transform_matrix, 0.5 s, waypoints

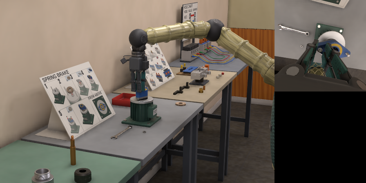R 798 -110 179, 0 0 -100, -32 -95 0, 22. Camera 414 1890 680, 18 -95 -25, -98 -19 0
matrix: 0.949 -0.316 0.001 0.798 -0.316 -0.949 0.002 -0.110 0.000 -0.002 -1.000 0.179; gripper: 0.022

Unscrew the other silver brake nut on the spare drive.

matrix: 0.465 -0.885 0.008 0.797 -0.885 -0.465 0.007 -0.111 -0.002 -0.010 -1.000 0.179
